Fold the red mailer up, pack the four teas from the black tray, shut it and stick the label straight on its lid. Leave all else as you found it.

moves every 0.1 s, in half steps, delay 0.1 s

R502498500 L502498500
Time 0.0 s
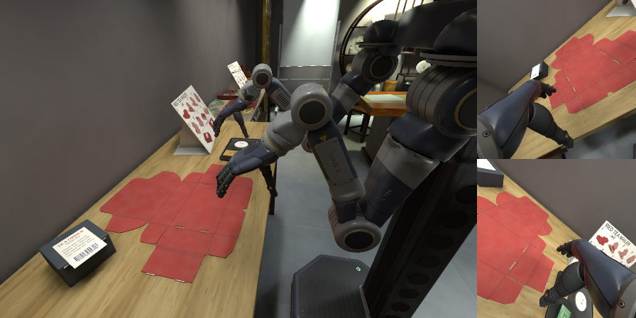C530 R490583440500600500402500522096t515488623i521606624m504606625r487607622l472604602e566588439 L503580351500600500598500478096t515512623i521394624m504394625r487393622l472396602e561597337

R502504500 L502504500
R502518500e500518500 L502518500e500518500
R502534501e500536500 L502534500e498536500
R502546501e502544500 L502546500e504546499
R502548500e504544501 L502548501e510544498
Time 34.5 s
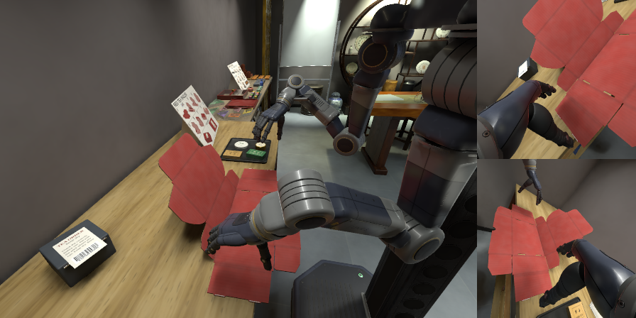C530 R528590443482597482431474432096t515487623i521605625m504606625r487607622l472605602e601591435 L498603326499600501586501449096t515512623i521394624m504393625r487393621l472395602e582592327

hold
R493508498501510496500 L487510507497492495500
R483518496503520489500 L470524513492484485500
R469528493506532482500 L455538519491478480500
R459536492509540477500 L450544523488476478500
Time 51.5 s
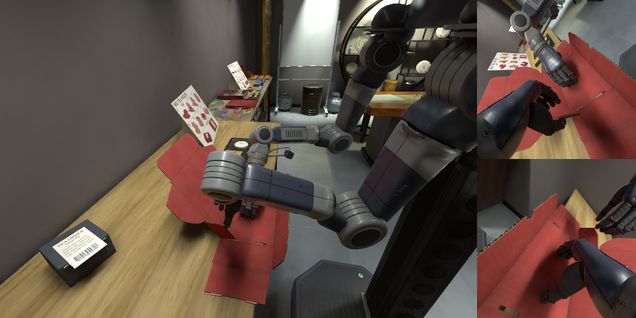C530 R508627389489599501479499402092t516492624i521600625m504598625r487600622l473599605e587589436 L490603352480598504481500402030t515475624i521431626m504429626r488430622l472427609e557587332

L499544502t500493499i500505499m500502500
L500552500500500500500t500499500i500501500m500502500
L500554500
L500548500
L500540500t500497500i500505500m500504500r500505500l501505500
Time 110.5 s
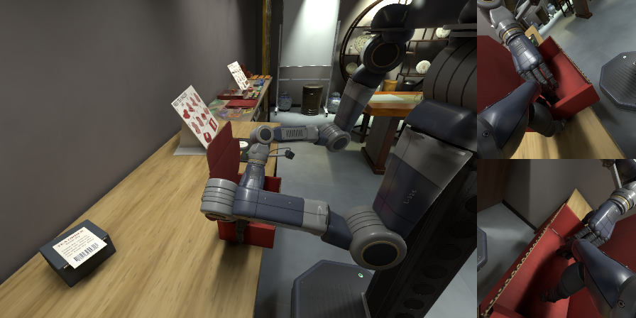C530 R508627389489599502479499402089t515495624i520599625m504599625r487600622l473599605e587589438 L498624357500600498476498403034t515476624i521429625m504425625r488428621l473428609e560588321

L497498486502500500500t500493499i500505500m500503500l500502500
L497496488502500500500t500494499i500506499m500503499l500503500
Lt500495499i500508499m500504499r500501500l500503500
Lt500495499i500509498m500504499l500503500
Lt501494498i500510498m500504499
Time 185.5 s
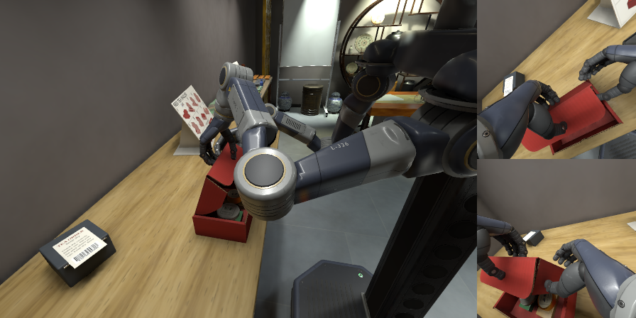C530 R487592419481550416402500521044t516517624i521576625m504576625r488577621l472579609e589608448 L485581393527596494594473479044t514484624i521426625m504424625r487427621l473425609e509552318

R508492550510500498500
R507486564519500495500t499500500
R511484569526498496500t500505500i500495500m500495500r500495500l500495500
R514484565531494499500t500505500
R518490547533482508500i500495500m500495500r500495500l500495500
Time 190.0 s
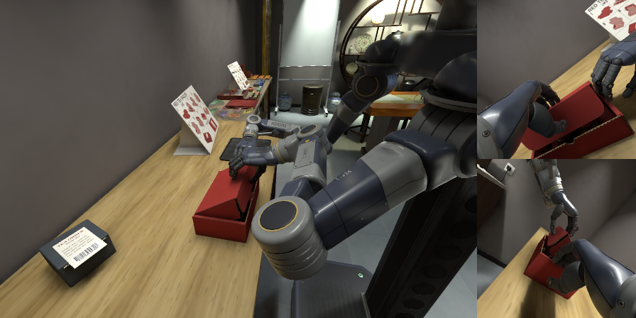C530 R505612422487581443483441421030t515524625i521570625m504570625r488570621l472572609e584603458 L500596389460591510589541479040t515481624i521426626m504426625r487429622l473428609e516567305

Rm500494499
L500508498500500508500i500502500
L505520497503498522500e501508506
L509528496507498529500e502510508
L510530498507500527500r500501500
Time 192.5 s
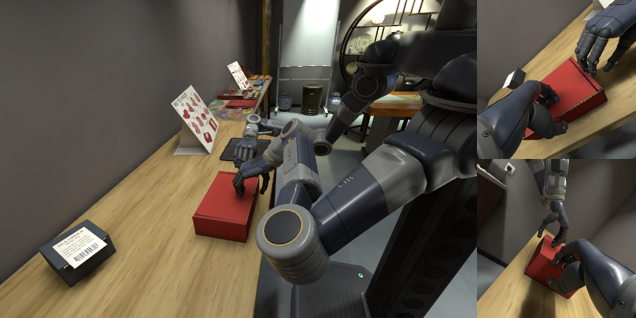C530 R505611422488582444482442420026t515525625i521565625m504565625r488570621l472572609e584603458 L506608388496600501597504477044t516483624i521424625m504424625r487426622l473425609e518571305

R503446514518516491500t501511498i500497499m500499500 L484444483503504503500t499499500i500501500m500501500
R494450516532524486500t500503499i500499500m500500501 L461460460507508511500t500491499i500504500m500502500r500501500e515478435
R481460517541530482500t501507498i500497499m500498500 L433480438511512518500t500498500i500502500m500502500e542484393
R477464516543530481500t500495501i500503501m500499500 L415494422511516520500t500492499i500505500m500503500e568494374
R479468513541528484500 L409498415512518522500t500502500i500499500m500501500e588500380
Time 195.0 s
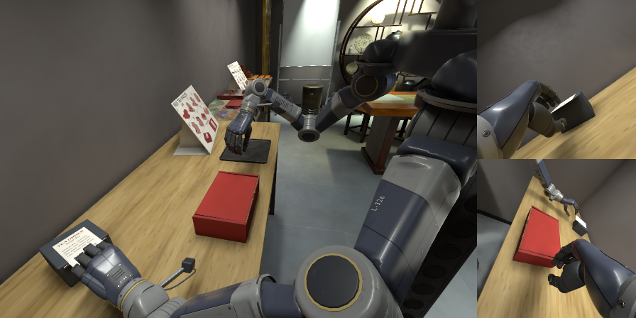C530 R499595431495600493445492417019t515530624i521564625m504564625r488565621l472567609e574592469 L418612328428553544546585473034t515478624i521429625m504428625r487428622l473426609e529567282

hold
hold
R502500501 L502496501
R503502503
L502496501
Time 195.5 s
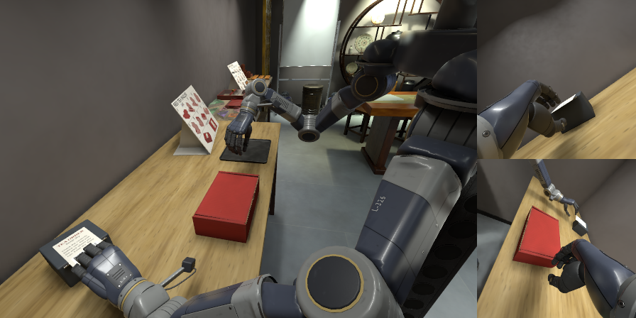C530 R499595431495600493445492417019t515530624i521564625m504564625r488565621l472567609e574592469 L418611328428553544546585473034t515478624i521429625m504428625r487428622l473426609e529568282

hold
R502498500 L502498501
Lt500499500i500502500m500502500r500503500l499502500
L492498508t500496500i500505500m500505500r500505500l499505500
L477498516r500505500l500505500
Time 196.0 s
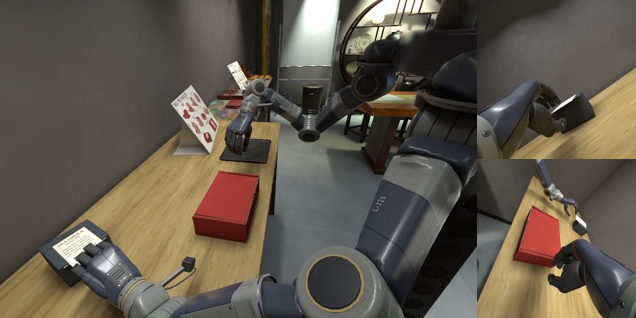C530 R499595431495600493445492417019t515530624i521564625m504564625r488565621l472567609e574592469 L417611328428553544546585473032t515477624i521430625m504430625r487430622l472428609e529567282

L472498521i500505500m500505500r500504500l500505500
L474496521t500497500
L478496518l500501500
L482498513t500500501m499500500
L486498512t500497500i500503500m500501500
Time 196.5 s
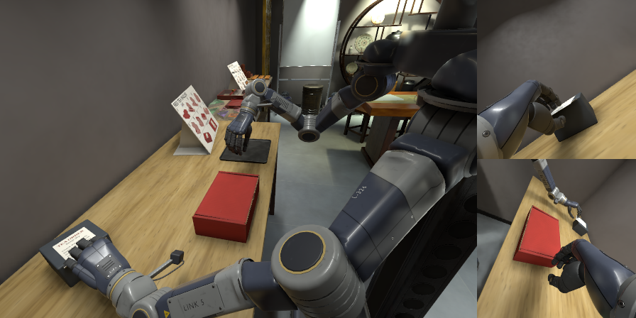C530 R499595431495600493445492417019t515530624i521564625m504564625r488565621l472567609e574592469 L410611333428553544546585473022t516472624i521436625m504435625r487435622l472433609e523568291

L488498511t499499500i500499500m500501500
L494498508t500498500i500499500m500500501
L499496502m500499500
L502496500
Lt500498500i500503500m500503500r500503500l500503500
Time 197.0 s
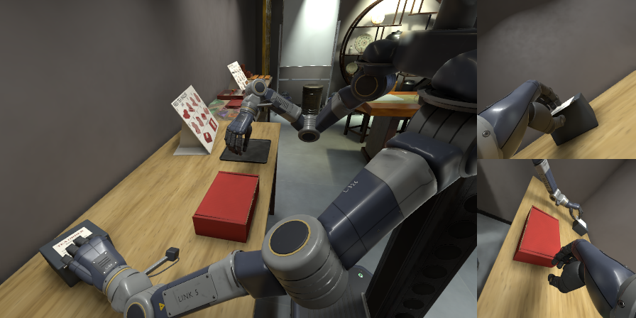C530 R499595431495600493445492417019t515530624i521564625m504564625r488565621l472567609e574592469 L407611334428553544546585473020t515470624i521436625m504435625r487435622l473433609e521569297

Lt500495500i500505500m500505500r500505500l500505500
Li500505500m500505500r500505500l500505500
Lt500496500i500505500m500505500r500505500l500505500
Lt500496500i500505500m500505500r500505500l500505500
Lt500496500i500506500m500505500r500505500l500505500
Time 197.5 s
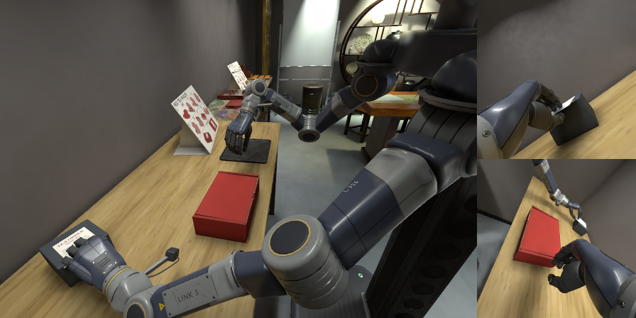C530 R499595431495600493445492417019t515530624i521564625m504564625r488565621l472567609e574592469 L407611334428553544546585473008t515465624i521442626m504442626r487442622l472440609e521569297

Lt500496500m500506500r500506500l500505500
Lt499495500i500500499m500500499r500505500l500505500
Lt500497499i500504499m500502499r500506500l500506500
Lt501489496i499508498m500504498r500502499
Lt502482492i499512496m500506497r501505498
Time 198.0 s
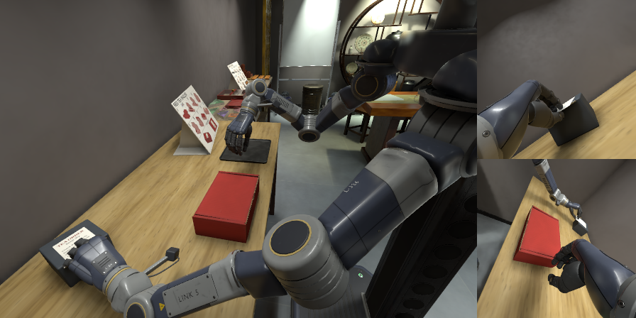C530 R499595431495600493445492417019t515530624i521564625m504564625r488565621l472567609e574592469 L407611334427553544545585473003t515462625i521445626m504445626r487448623l472448609e521569297

Lt502479491i499513495m500507497r501506497
Lt502481492r501505498l500501500
Lm501507497r501506497
Li499513495
hold
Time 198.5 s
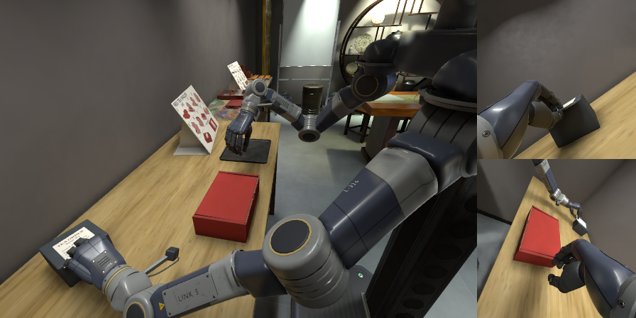C530 R499595431495600493445492417019t515530624i521564625m504564625r488565621l472567609e574592469 L407610334427552544545585473000t515459623i521447626m504446625r487448622l472450609e521569297

hold
L508496498
L511486495
L517476494
L520464491
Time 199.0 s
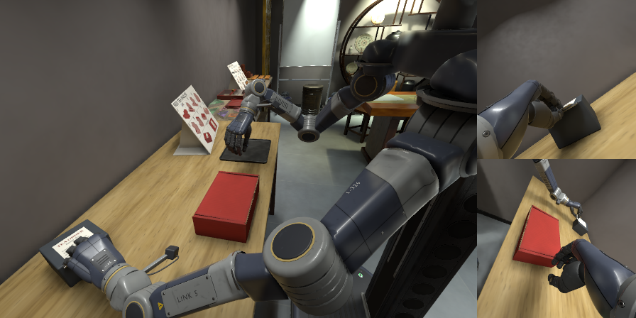C530 R499596431495600493445492417019t515530624i521564625m504564625r488565621l472567609e574592469 L407609334427553544545585473000t516459623i522447626m504447625r487449621l472450609e521568294

L522448488e513466452
L522440488i498513494m500504498r501501500
L523434486500500502500
L529434485504500507500
L549442482513500521500
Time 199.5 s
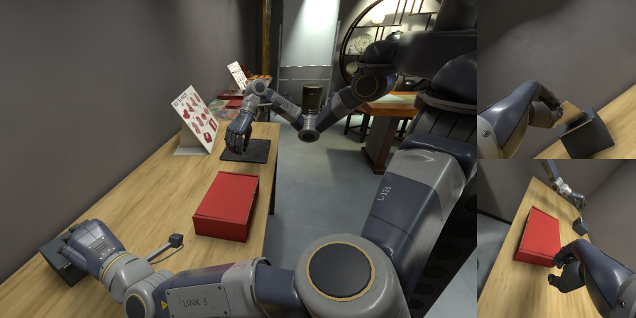C530 R499595431495600493445492417019t515530624i521564625m504564625r488565621l472567609e574592469 L413594331427552544545585473000t515457623i520448625m504447625r488452620l472450609e527560280

L568456481520500532500
L584478506515496527500e567558471
L597494536508490515500e579566477
L606500554504488509500e588582491
L610504562504488509500e593594510
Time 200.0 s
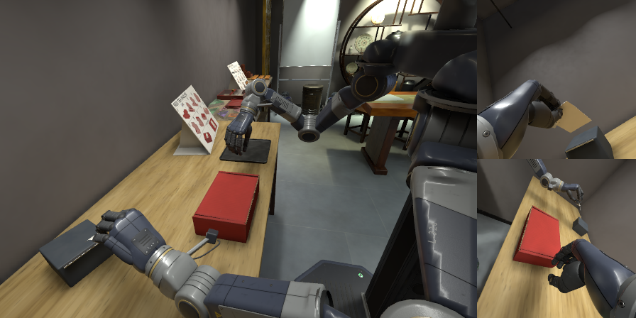C530 R499595431495600493445492417019t515530624i521564625m504564625r488565621l472567609e574592469 L437586334415531543528595485000t515457623i520448625m504447625r488452621l472450609e550576269

L608504564504488507500e593594529
L608506562502488508500e597588542
L608506562502488508500e595578553
L608508562502488508500e592562556
L608506564502488508500t502484494e569534537
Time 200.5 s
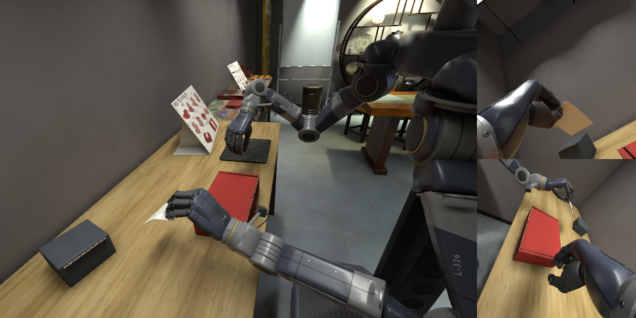C530 R499595431495600493445492417019t515530624i521564625m504564625r488565621l472567609e574592469 L463587349409525533523597491000t515457623i520448625m504447625r488452621l472450609e572595278

L606504565504488507500e529508507
L599508566504488507500e493498496
L588512567501490506500e470500503
L569514570500494502500e459508518
L549512572e465520535
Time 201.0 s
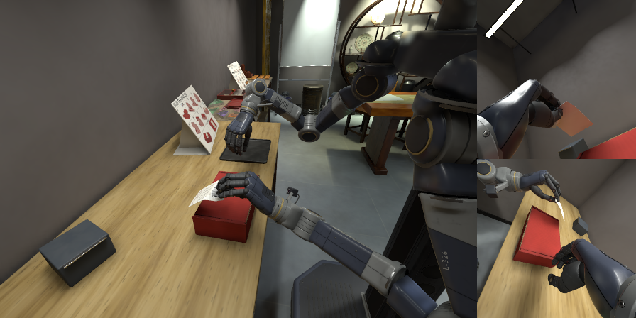C530 R499595431495600493445492417019t515530624i521564625m504564625r488565621l472567609e574592469 L489588368404518523517598496000t515458623i520448625m504447625r488452621l472450609e576600284

L534512578e471526550
L525510576e482530560
L518506564
L513504546
L510502524
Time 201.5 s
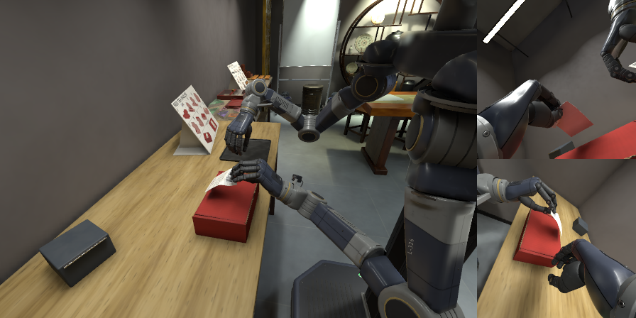C530 R499596431495600493445492417019t515530624i521564625m504564625r488565621l472567609e574592469 L495590385404518523518598496000t515458623i520448625m504447625r488452621l472450609e573606296

hold
hold
hold
hold
hold
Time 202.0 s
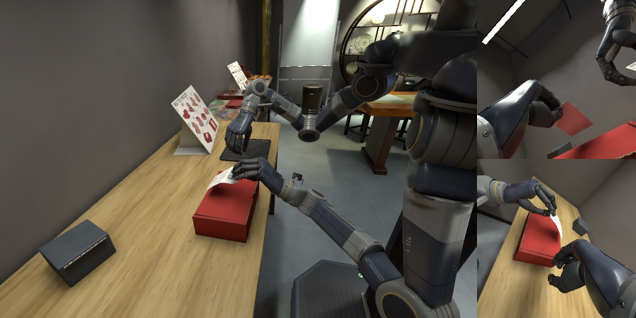C530 R499595431495600493445492417019t515530624i521564625m504564625r488565621l472567609e574592469 L495591387404518523517598496000t515458623i520448625m504447625r488452621l472450609e574608299

L501500498
hold
hold
L501500498
hold
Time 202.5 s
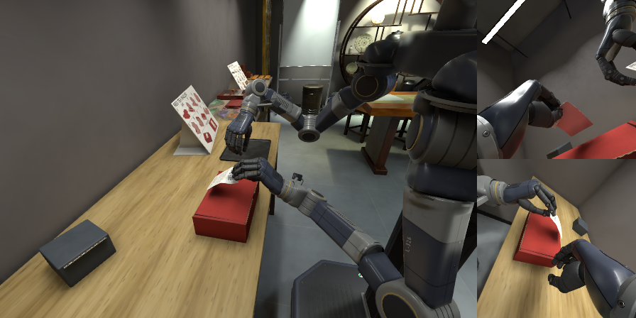C530 R499595431495600493445491417019t515530624i521564625m504564625r488565621l472567609e574592469 L495591387404518523517598496000t515458623i520448625m504447625r488452621l472450609e574608299

R499500496 L500502500
R491500482502496500500 L500512500500492500500
R481502464503494497500 L502522501500486500500e507510529
R468504444507492496500 L502522501500490502500e499506523
R458506430509488496500 L502518500500496502500e494502510
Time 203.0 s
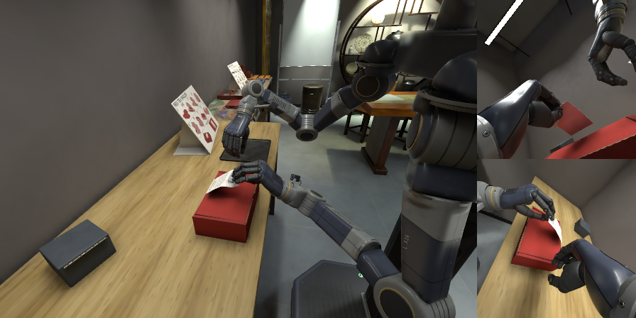C530 R495596424497600496448495415019t515530624i521564625m504564625r488565621l472567609e568589468 L495595387403517517517598497000t515458623i520448625m504447625r488452621l472450609e574609303

R458508420507488496500 L500516498500498500500e495500503
R462508421505490497500 L501516498
R467510426504492499500 L504514499
R474510428502492500500 L506514499
R479510429500494502500 L510514500
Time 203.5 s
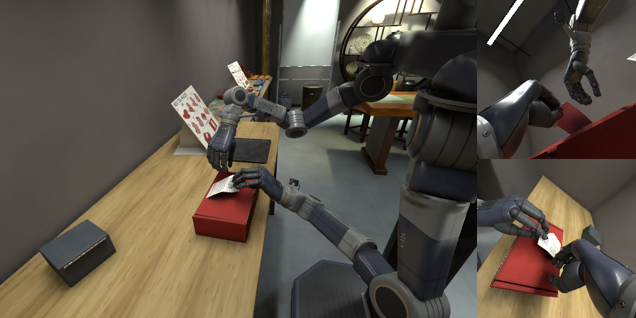C530 R485599404501600501457501410019t515530624i521564625m504564625r488565621l472567609e554582459 L495599387403517516517598497000t515458623i520448625m504447625r488452621l472450609e573609303

R479512431499494502500 L512516499
R482510443498494500500 L510518498
R488506458 L510516498
R495502479500498502500
R501500494
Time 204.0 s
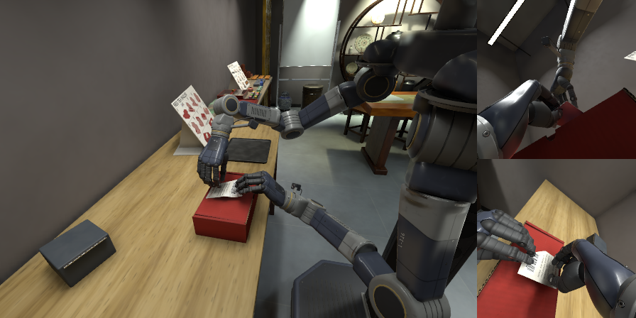C530 R481602390501600500460501408019t515530624i521564625m504564625r488565621l472567609e549580452 L497603386403517516517598497000t515458623i520448625m504447625r488452621l472450609e573609302

hold
L502500500
hold
R502506500
R502514500e503502505
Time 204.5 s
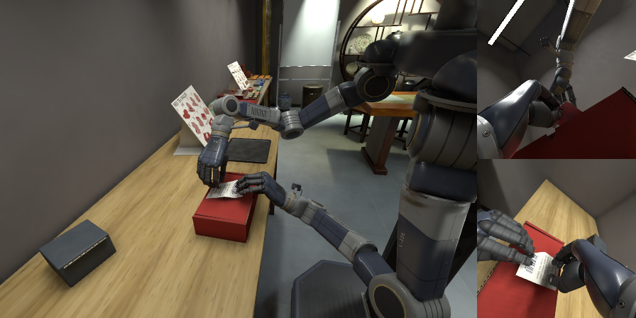C530 R481602390500600501461501408019t515530624i521564625m504564625r488565621l472567609e548580451 L497603386403517516517598497000t515458623i520448625m504447625r488452621l472450609e573609302

R504518501
R502516501
R504516501
R504518499
R502518500
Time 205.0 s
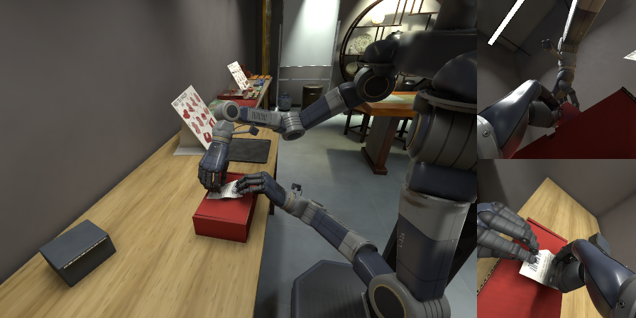C530 R481607390500600501461501408019t515530624i521564625m504564625r488565621l472567609e550582452 L497603386403518516517598497000t515458623i520448625m504447625r488452621l472450609e573609302

R502516500 Lt502489496i500511496m500503499
Lt500496499i500504499m500501500
R504510501 Lt500501500i500499500m500499500r500499500l500499500
Lt500502500i499498500m500498500r500497500l500497500
Rm500501500 Lt500503500i500496500m500497500r500496500l500496500
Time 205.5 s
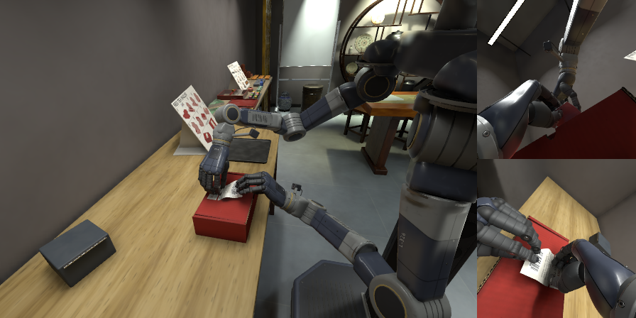C530 R481608390499600500461500408019t515530624i521564625m504564625r488565621l472567609e550583452 L498603386403517516517598497000t515459624i521447626m504446625r488452621l473450609e573609302

Rt500500501 Lt500504500i499496500m500495500r500495500l500495500
Rm500501501 Lt500511501i500490500m500491500r500489501l500485500
Lt500513501r499488501l500487500
Lt500512500r499491501
Rt500499500 Lt500508500
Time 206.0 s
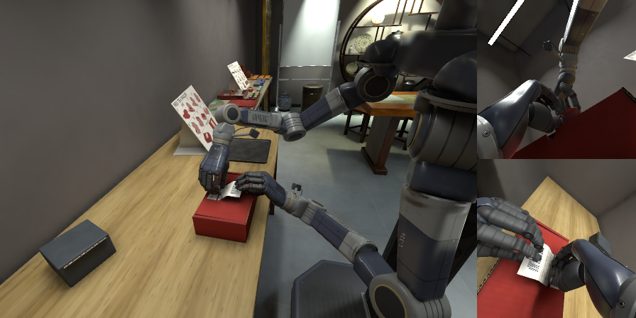C530 R481608390499600501461500408019t515530625i521564625m504564625r488565621l472567609e550583452 L498603386403517516517598497019t515471624i520436626m504436625r488438621l473435609e573609302

Rt500498500 Lt500506500r500498500
hold
hold
hold
hold
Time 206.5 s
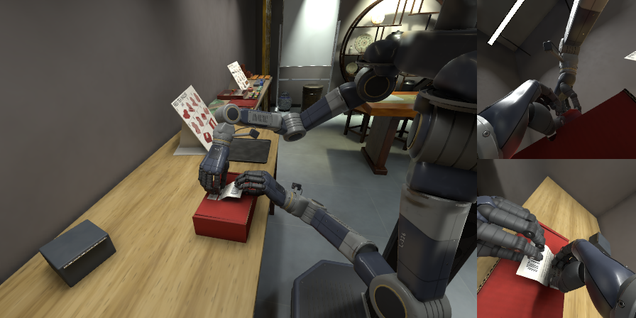C530 R481608390499600501461500408019t515530624i521564625m504564625r488565621l472567609e550583452 L497603386403518516517598497022t515473624i520435626m504436625r488435622l473433609e573609302

Lt499504501
Ri500501500 Lt499503501
hold
Lt499502500
L502502500
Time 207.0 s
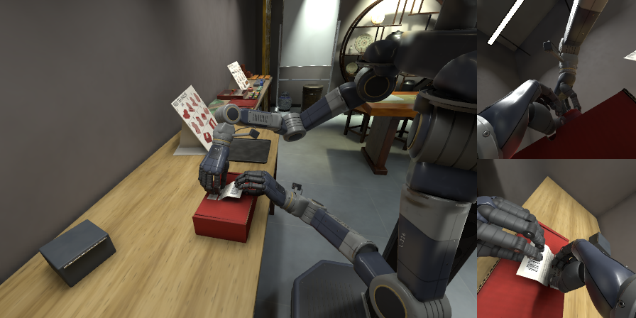C530 R481608390499600501461500408020t515530624i521564625m504564625r488565621l472567609e550583452 L498603386403518516518598497023t515473625i520435626m504436625r488435622l473433609e573609302

L508502498t499501500
L516502498
L518502498
Rt501498500 L520500497t500501500
R502510501 L524500498e482494492
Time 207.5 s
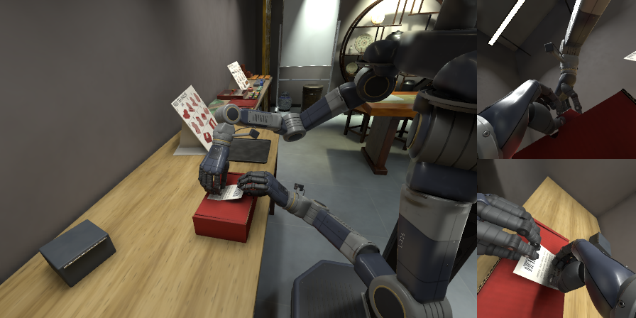C530 R481608390500600500461500408020t516529624i521564625m504563625r488565621l472567609e551583452 L500603386403518516517598497024t514474625i520435626m504436625r488435622l473433609e572608301

Rm500502501 L526498498t501498500e477494491
Rt498500501m500503501 L525498500e482494494
Rt498500500m500502500 L525498500t501496499e484494496
Rt498505499i500498500m500499500 L524498498t501495499e484494496
Rt498509498i500496499 L524498496t500499499i501497500m500497500r500497500l500496500e484494496
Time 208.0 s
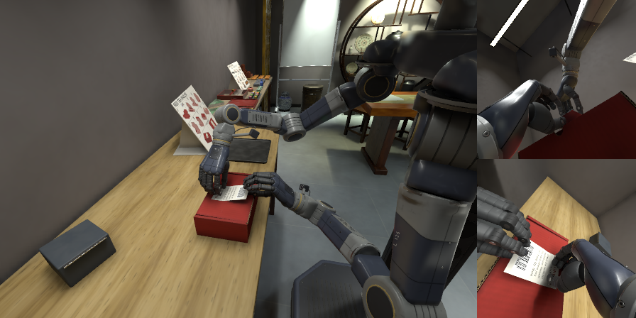C530 R481608390500600500461500408020t518529624i521564625m504564625r488565621l472567609e550583452 L505603385403517516517598497023t515474625i520435626m504436625r488435622l473433609e567607299

Rt499508498 L514496488500498498500t500508500i501490500m500490500r500490500l500490500
Rt500504499 L503492479501494494500
Rt499494502i500502501m500502501 L496484460502488489500e480486478
Rt499493502m500503501 L494476442501482485500e474478469
Ri500503501m500504501 L490472426500478482500
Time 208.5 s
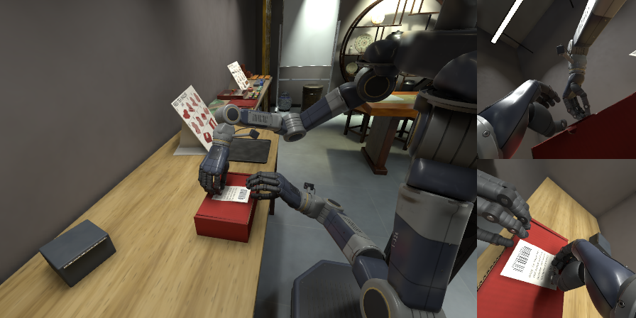C530 R481608390499600500461500408013t516534623i521563625m504562625r488565621l472567609e551583452 L506601378403523510523597499039t515480625i521426626m504426625r488425622l473424609e563604296

R505508503t499494501 L488470417499476480500
R511496502t499494501i500503501 L487468413501474479500
R520484497t499494501m499502501 L486466411501474479500
R535482491t500498500 L488466417500474482500
R545488489t500501500i500499500m500499500 L489470422500476484500
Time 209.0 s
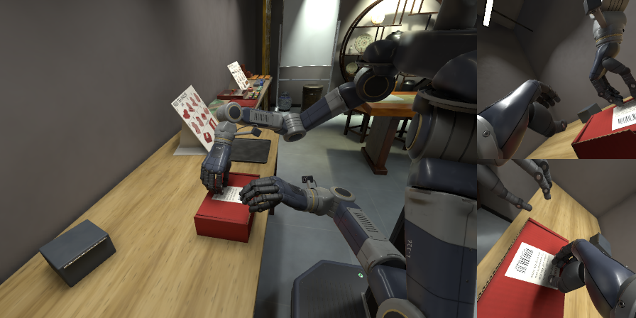C530 R485606389500600501461501408024t514527625i521566626m503566626r488565621l472567609e552584453 L503593352411543487542590507040t515481625i522426626m504426625r488425622l473423609e564596282

R539500492 L493476440501482485500
R528508495 L496482458500488490500
R516516496 L497492478501492496500
R510520500m500499500
R508504500
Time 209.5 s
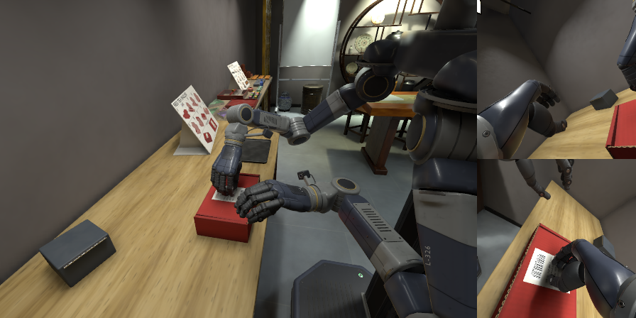C530 R491608387500600500461500408021t515529625i521564626m504565625r488565621l472567609e556588453 L501589341416550478549586513040t515481625i522426626m504426625r488425622l473423609e567594278

R514492499
R523486494 L502498501
R533488494
R533498494
R525506494
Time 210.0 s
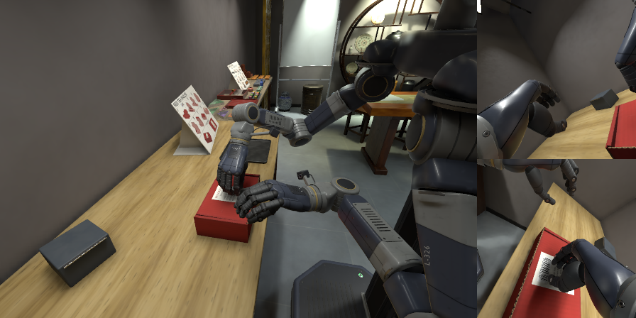C530 R497607386500600501461501408021t515529625i521565626m504564626r488565621l472567609e558590453 L501589341416550478549586513040t515481625i522426626m504426625r488425622l473423609e567594278

R516514496
R506514501
R502498501
R502478501t500497500i500503500m500504500r500503500l500503500e489488507
R503460505t500490500i500510500m500511500r500510500l500509500e482480511
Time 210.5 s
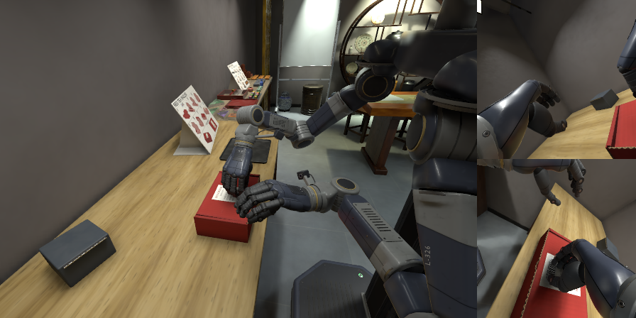C530 R499607386500600501461501408022t515528625i521565626m504565625r488566621l472568609e559591454 L501589341416550478548587513040t515481625i522426626m504426625r488425622l473423609e567594278

R506450515500502500500l500509500
R516456539500510500500m500506500
R526468566500520500500
R535476590500526500500
R539478608500528500500
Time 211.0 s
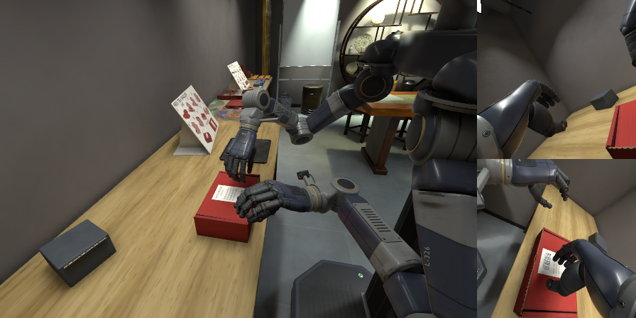C530 R503597396500600501451500413040t515519625i521575626m504575626r488575621l472577609e560590458 L501589341416550478549586513040t515481625i522426626m504426625r488425622l473423609e567594278

R542480613500528500500
R541480609500528498500e558514535
R536482598500526498500
R531484585502522500500
R524486566502518500500
